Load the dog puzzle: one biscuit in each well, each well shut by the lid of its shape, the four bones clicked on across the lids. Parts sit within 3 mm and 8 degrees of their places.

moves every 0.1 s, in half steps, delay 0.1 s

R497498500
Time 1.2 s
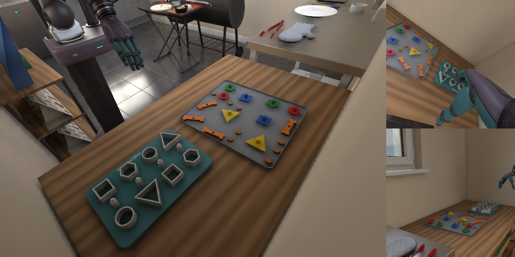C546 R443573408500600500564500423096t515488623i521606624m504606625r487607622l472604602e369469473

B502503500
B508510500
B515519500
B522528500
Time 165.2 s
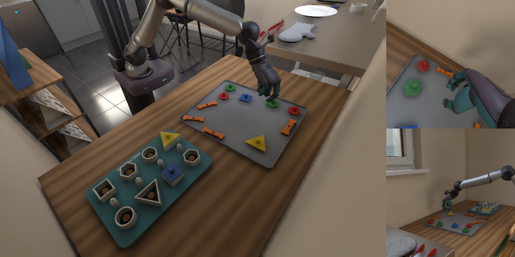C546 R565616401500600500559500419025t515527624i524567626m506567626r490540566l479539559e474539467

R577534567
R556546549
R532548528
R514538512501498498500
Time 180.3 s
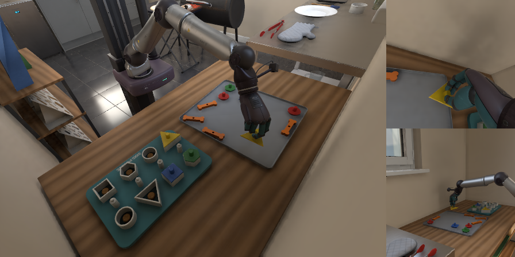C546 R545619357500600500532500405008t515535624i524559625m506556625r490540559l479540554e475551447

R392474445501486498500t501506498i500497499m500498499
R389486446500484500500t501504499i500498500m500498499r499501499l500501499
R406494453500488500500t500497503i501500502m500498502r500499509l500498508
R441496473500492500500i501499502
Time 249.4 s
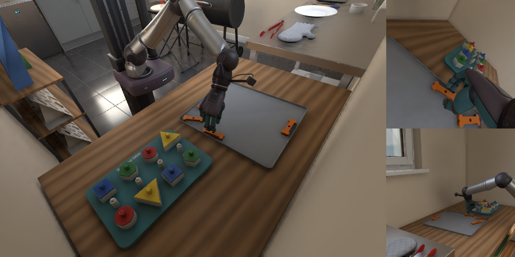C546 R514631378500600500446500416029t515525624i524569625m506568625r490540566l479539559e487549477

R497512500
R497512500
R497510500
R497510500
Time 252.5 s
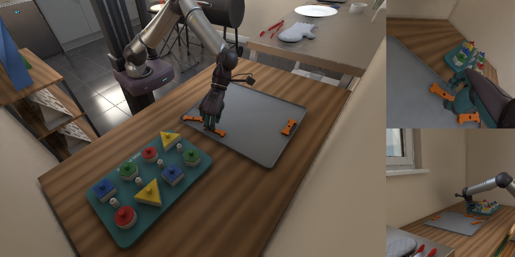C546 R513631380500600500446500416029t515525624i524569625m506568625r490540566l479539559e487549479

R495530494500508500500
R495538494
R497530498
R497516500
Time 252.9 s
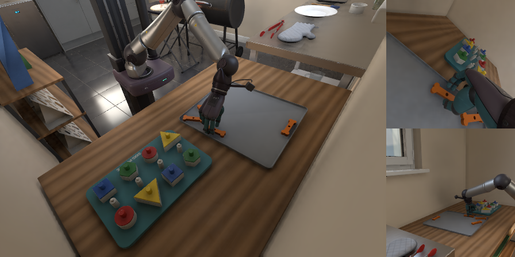C546 R513636379500600500443500418029t515525624i524569625m506568625r490540566l479539559e489552478

hold
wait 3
Rt500504500i500497500m500496500
hold
Rt500504500i500497500
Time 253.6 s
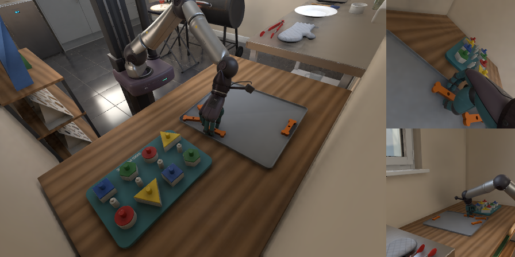C546 R513637379500600500443500418027t515526624i524568625m506567625r490540566l479539559e489553477

Rt500504500i500496500m500496500
Rt500504500
Rt500504500i500496500m500496500
Rt500504500i500496500m500496500
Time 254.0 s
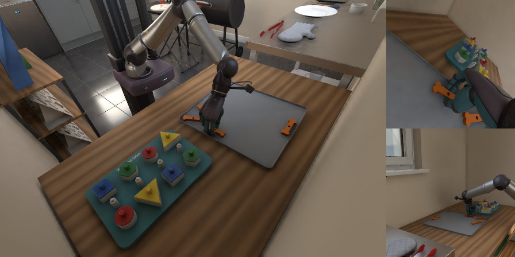C546 R513637379500600500443500418018t515530624i524564625m506562625r490540566l479539559e489552477

Rt500505500m500496500
Rt499500500i500496500m500501500
Rt500506498i500499499m500498499
Rt501514495i499495498m500494497r500500498l500500498
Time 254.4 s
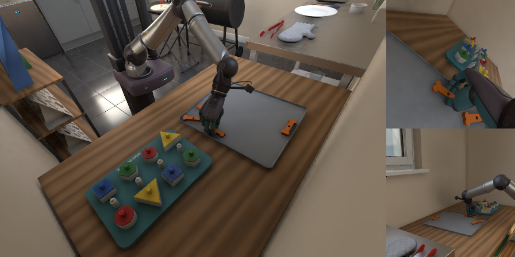C546 R513637379500600500443500418014t515531625i524561625m506560625r490540566l479539559e489552477

Rt502523492i498492497m500490496r500500497l501500497
R497488500t502522492i498490497m499490496
R497468500m499490495r500500497l501501497
R492440494i499489496m499489495r500500497
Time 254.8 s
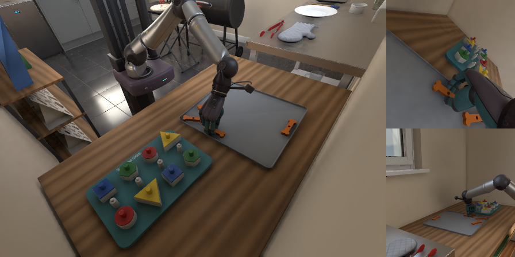C546 R513637379500600500443500418011t515534624i523561625m506560625r490540563l479539557e489552477

R480414486500502500500l500500498
R461404472500506500500r500500497l500500498
R441410458500508500500
R425430447500510500500r500501497l500501498
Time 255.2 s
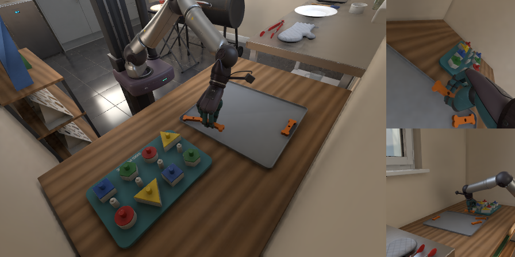C546 R510624377500600500442500419011t515534624i524560625m506559625r490540560l479540554e485547477

R414450439500510500500
R405468433500510500500
R402484431500510500500r500501499l500501499
R409500435500510500500
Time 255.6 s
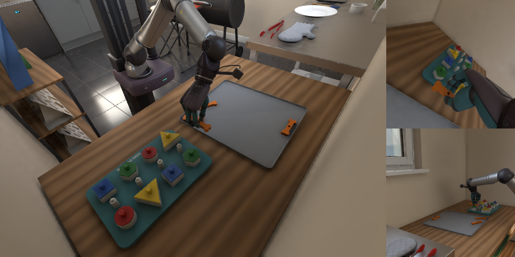C546 R498615368500600500438500422011t515534624i524560625m506559625r490541557l479540552e480543471

R418514442500510500500
R440526457500510500500r499501499l500501499
R463530476
R483528490498504499500
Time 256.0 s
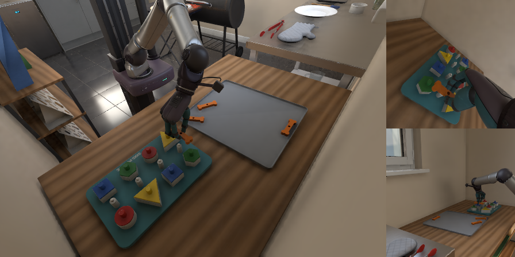C546 R482616356500600501432500427011t515534624i524560625m506559625r490542557l478542551e477544462

R494522498
R497516500
R499510502
R499506502
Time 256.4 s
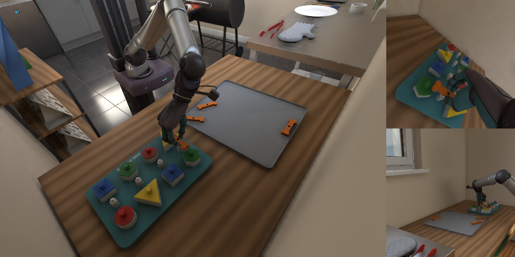C546 R480620354500600500431500428011t515534624i524560625m506559625r490542556l478542551e478546460

hold
R497500500
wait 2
R497500500
R497506500500498500500
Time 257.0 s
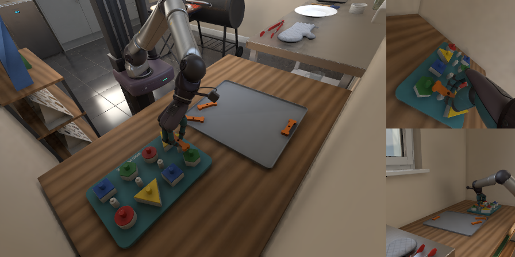C546 R480621354500600500431500428011t515534624i524560625m506559625r490542556l478542551e479546460

R496510502500496500500
R496512502500494500500
R497512500500494500500
R497512500
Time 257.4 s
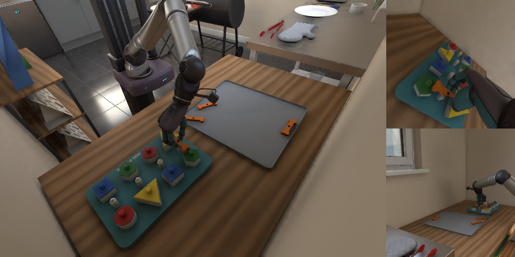C546 R480623354500600500432500426011t515534624i524560625m506559625r490542556l478542551e479546460

R497512500
R497512500
R497512500
R497514500
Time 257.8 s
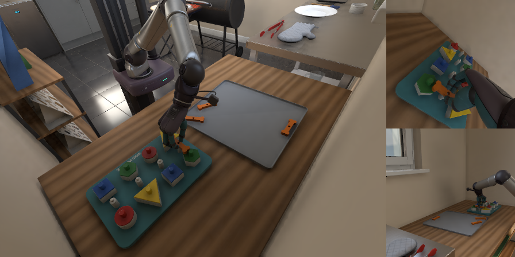C546 R480625354500600500434500425011t515534624i524560625m506559625r490542556l478542551e479547460

R497514500
R497518500
R497522500
R497524500t504522492m500491497r500501500
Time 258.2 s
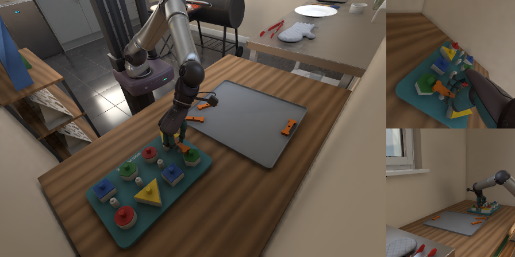C546 R479626354500600499434500425011t515533624i524560624m506559624r490542556l478542551e479547460

hold
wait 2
R499510502t503517495i498493498m499494498
R499506502t501506498i499498499m500498499
R499502502t500499500i500501500m500501500
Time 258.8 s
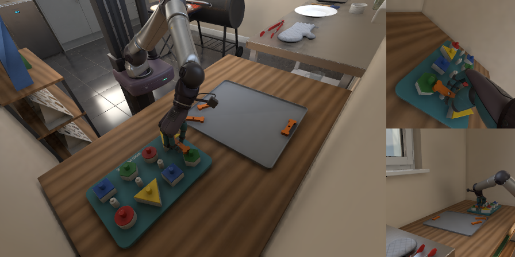C546 R479627354500600500434500425011t515533624i524559624m507558624r490543556l478542551e480548460

R499494502t500497500i501503500m500503500
R499476504t500495500i501505500m500505500
R501456513t500493500i500508500m500508500r500498503l500498503
R508444540500496500500t500495500i500506501r500497504l501497505
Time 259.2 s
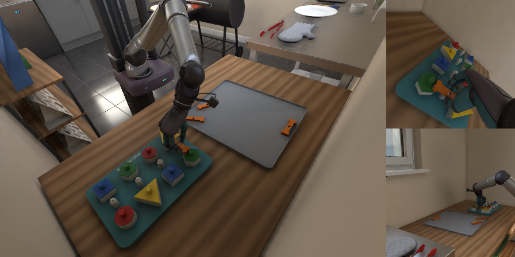C546 R480626355500600500434500425017t515530624i524563624m506562624r490543556l478542551e479547460

R519446570500488500500i500503501m500504501r500498507l500499503
R526460595500480500500i500500501l501499505
R530476607500472500500r500499503
R532492611500468500500r500500502l501499504
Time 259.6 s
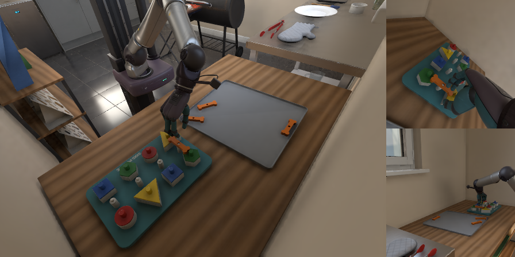C546 R483617365500600500438500421028t515525624i524568625m507568625r490540562l478540555e475539471

R532500611500468500500r500500502
R530510610500468500500
R529520604502468501500r500500502l500500501
R524540588503466500500r500500501
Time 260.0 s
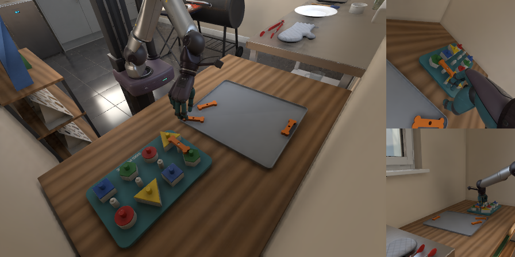C546 R488617385500600499455499411028t515525624i524568626m507568625r490540565l479539559e467531487

R517552566503468500500
R508552537500472500500
R502540518500480500500
R498524506500488500500
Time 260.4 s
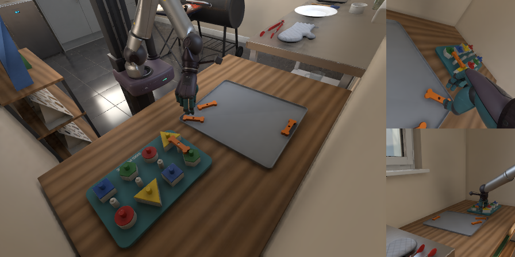C546 R492625398500600500474500404028t515525624i524568626m507568625r490540566l479539560e462528493

R497514500
hold
hold
hold
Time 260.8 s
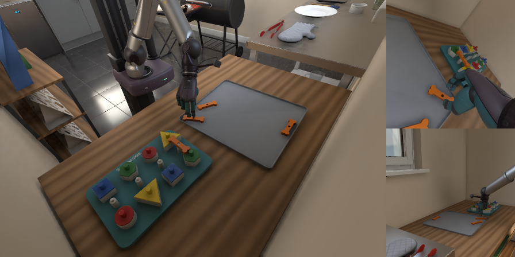C546 R492628399499600500479500402028t515525624i524568626m507568625r490540566l479539560e463528493

R496512499
R496526499
R496538499
R497538500
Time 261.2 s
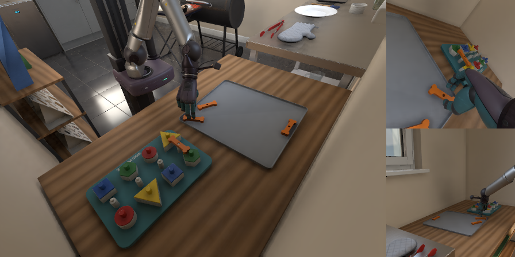C546 R492631398499600500479500402028t515525624i524568626m507568625r490540566l479539560e464529492

R496534499
R497524500
R497514500
hold
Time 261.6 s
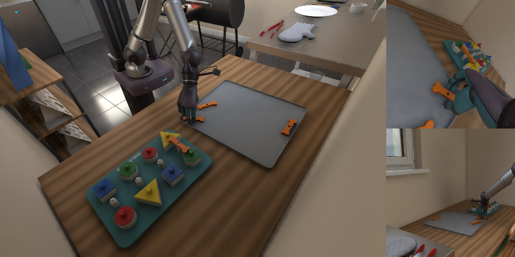C546 R492637398499600500479500402028t515525624i524568626m507568625r490540566l479539560e468532491

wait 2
Rt500505500i500494500m500495500
hold
Ri500494500m500495500
Rt500504500i500494500m500495500
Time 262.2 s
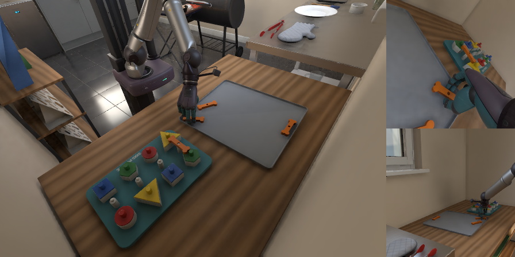C546 R492637398499600500479500402021t515528624i524564626m507565625r490540566l479539560e469532491

Rt500504500i500494500m500495500
Ri500493500m500495500
Rt501500500i499497499m500499500
Rt501509498i498495498m499496498r500500499l500500499
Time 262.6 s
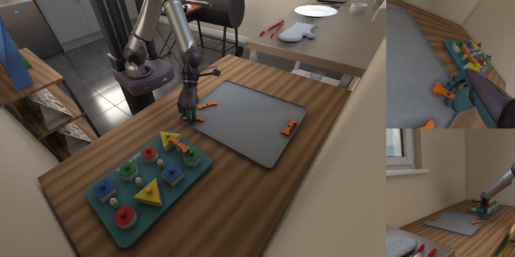C546 R492637398499600500479500402014t515530625i525559626m507560626r490540566l479539560e469532491

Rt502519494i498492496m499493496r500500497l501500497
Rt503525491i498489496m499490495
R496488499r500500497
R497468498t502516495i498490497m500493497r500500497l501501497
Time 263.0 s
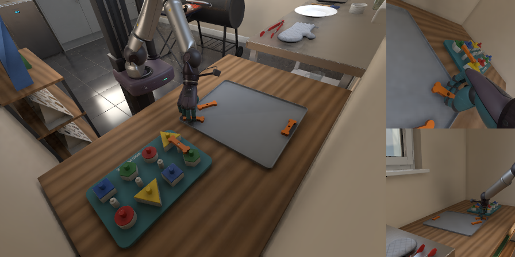C546 R492638398499600500479500402011t514532624i524558626m506559625r490540564l479539557e469532491

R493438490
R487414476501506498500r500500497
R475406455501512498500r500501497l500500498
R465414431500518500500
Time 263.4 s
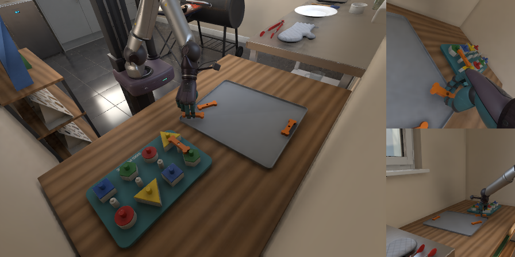C546 R492631397500600500479500402011t514532624i524558626m506559625r490540561l479540555e463529491

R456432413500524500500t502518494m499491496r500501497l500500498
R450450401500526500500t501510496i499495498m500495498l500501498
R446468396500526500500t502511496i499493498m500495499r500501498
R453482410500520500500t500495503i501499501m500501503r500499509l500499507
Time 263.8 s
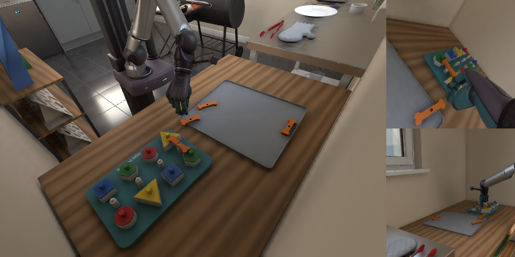C546 R485615382500600500465500406000t515543621i523552624m506552622r490541557l479540552e462528485

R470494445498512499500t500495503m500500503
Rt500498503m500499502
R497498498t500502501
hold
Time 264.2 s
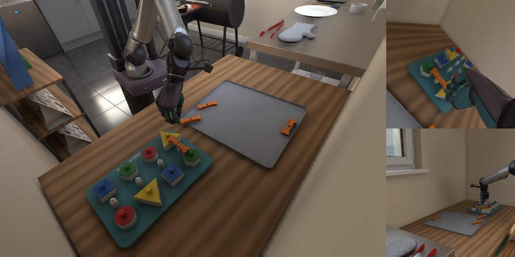C546 R479613370500600500457500410000t515539624i524551625m506552625r490540566l479539559e465531477

R501500506500498500500t500503500
R508500523499490502500t500497500i500505501m500505500
R516500543498482503500t500489500i502513501m500512500
R521498557497470505500t500485500i500516501m500516500
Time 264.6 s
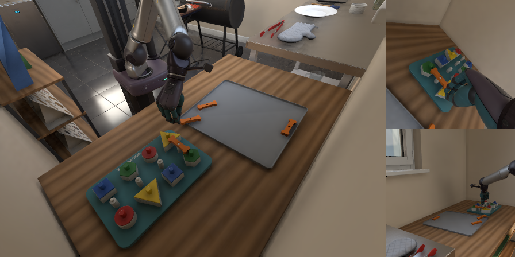C546 R479613371500600500457500410000t515541625i524551625m506551626r490540566l479539559e465530478

R523500558498462506500i500512500
R523504558498458506500
R523508558497458508500
R523512558497458508500
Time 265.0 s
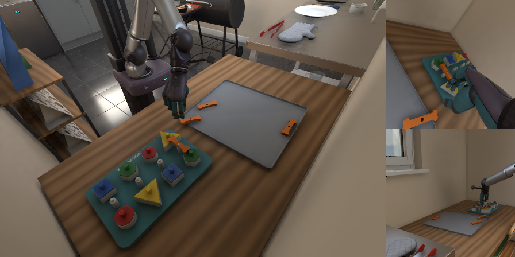C546 R484614382497600498478497402026t515527625i524567626m506567626r490540566l479539559e458526485

R522518555497456508500
R520528551497456508500
R516536546495456507500
R512546535495456507500
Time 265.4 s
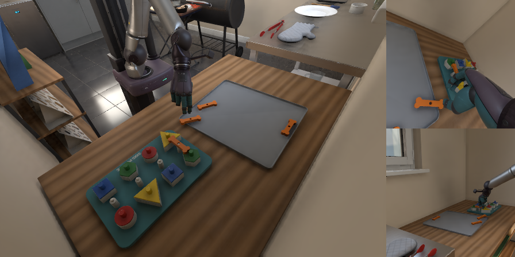C546 R488617391493600494505494400027t515526625i524568626m506568626r490540566l479539559e451523490

R509550526497460505500
R502546514498466506500
R500536507499476504500
R497522500499486502500
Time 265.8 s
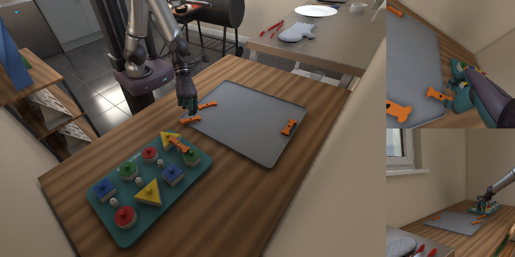C546 R490624396491599490528493404027t515526625i524568626m506568626r490540566l479539559e450522489

R497512500
hold
hold
hold
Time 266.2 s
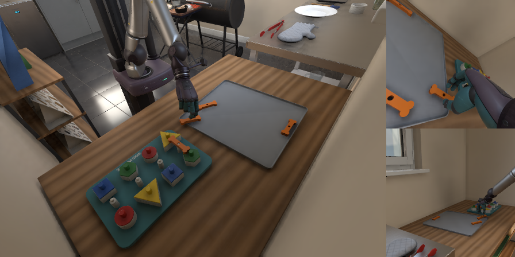C546 R490629397490599488536493407027t515526625i524568626m506568626r490540566l479539559e451523488

hold
R497504500
R497508500
R496512499
R497512498500498500500
R497512498
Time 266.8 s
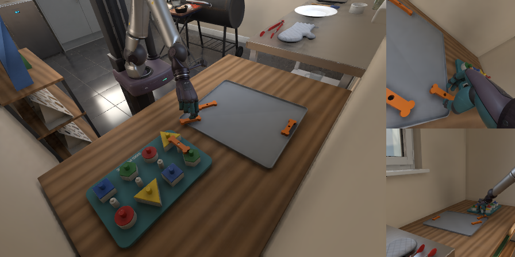C546 R490630397490599488536493407027t515526625i524568626m506568626r490540566l479539559e453523488

R496512499
R496512499
R496512499
R496512499502498501500
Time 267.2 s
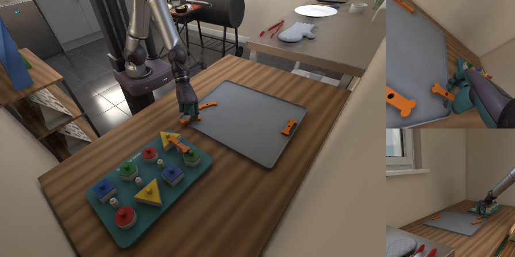C546 R490632396490599488537493407027t515526625i524568626m506568626r490540566l479539559e454524487

R496512499
R496512499
R497512500
hold
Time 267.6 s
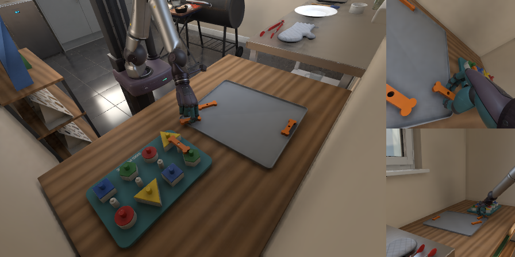C546 R489635396490599489538494408027t515526625i524568626m506568626r490540566l479539559e456525485

R497502500
hold
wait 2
Rt500507500i500493500m500494500
hold
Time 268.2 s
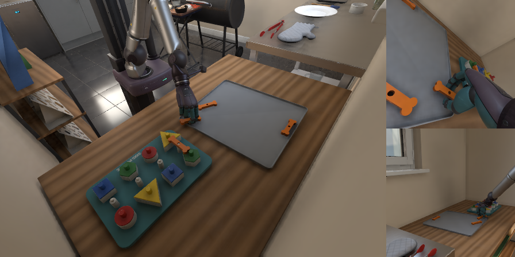C546 R489636396490599489538494408027t515526625i524568626m506568626r490540566l479539559e457525485

Ri500493500m500494500
Rt500506500i500493500m500494500
Rt500501499i500498499m500494499
Rt500504499i499496499m500498499
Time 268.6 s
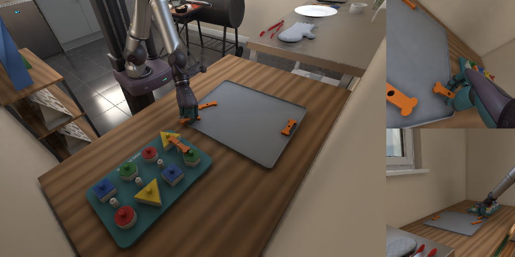C546 R489636396490599489538494408015t515531625i524561626m506562626r490540566l479539559e457525485

Rt501514495i498493497m500495497r500501498l500500499
Rt502523492i498490497m499492496r500500497l501500497
R497490500t503525491i498489496m499490495
R497472500i498489496m499489495r500500497
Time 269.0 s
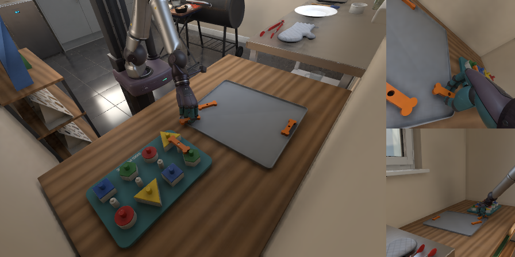C546 R489636396490599489538494408012t515533624i524559626m507561626r490540565l479539558e457525485

R497448498i498488496r500500497l501500498
R494430491l500500498
R489422480501506498500r500500497l500500498
R482426463500518497500l500500498
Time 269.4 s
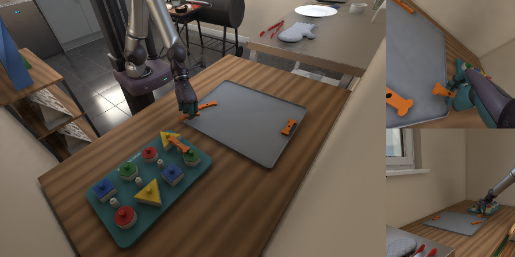C546 R489630396490599489538494408011t515534624i524559626m506561625r490540562l479539556e450522486

R475438448501530496500r500500497l500501498
R469452436501538496500
R466464427502542494500
R464474423502544494500r499501499l500501499
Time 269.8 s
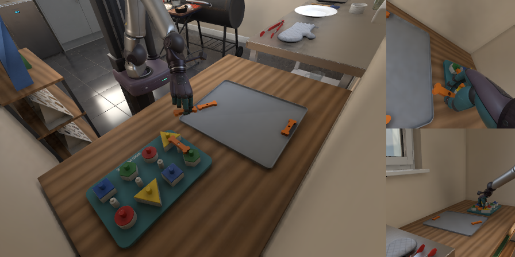C546 R486617387491599491523493403011t515534624i524559626m506561625r491540558l479540553e446521485

R463482420502544494500
R463488420501544496500
R462492419499544494500r500501499l500501499
R462496419499544494500
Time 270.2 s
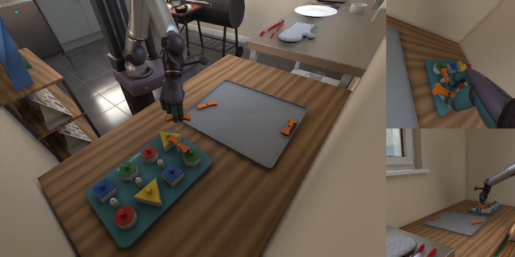C546 R480613373492600495496495400011t515534624i524559626m506561625r490541557l478541552e455525479

R461498421500542493500
R462500419502542494500r500502499
R462500419502544494500
R462500419501544496500
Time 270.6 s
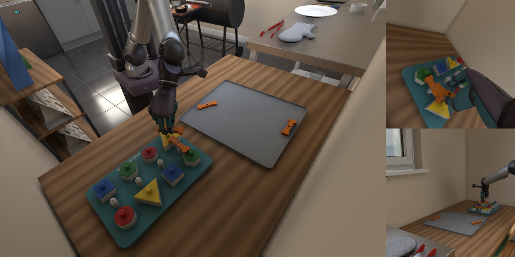C546 R473613359495600497469496405011t515534624i524559626m506561625r490542556l478542551e463531468

R462506422499544494500
R463516425499544494500
R467526435499540494500
R477530457501534496500
